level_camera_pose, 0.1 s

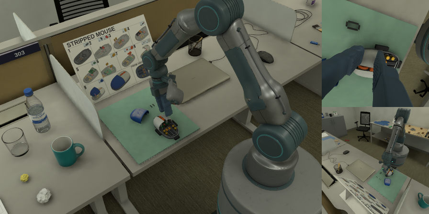R 4 919 940, 18 96 -20, 55 -27 -79, 23. Base. Camera 981, -2 69 73, 100 3 0
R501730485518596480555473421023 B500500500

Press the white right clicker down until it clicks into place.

R501731487520596481555473421016
